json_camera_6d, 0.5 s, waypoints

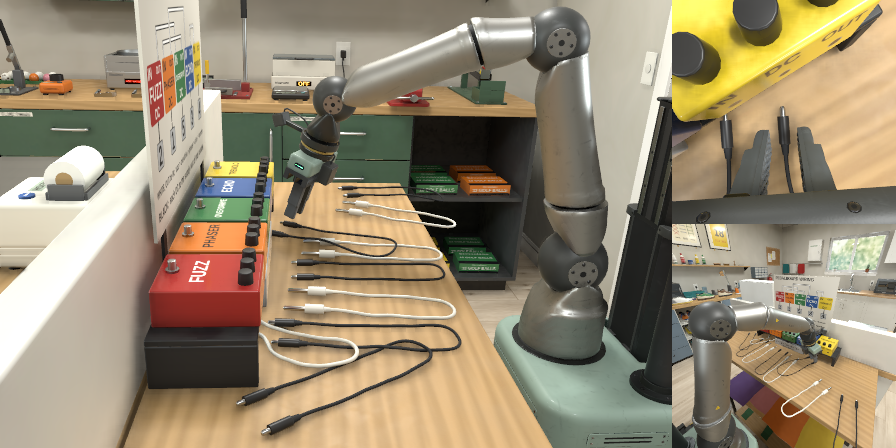R -77 -29 1124, -34 82 46, 39 -32 86, 21. Camera 409, 3 -94 -35
{"arm": {"position": [-0.077, -0.029, 1.124], "rotation": [-0.856, -0.470, 0.214, 0.391, -0.317, 0.864], "gripper": 0.021}}

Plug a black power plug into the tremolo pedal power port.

{"arm": {"position": [-0.082, -0.008, 1.132], "rotation": [-0.855, -0.472, 0.214, 0.390, -0.316, 0.865], "gripper": 0.021}}
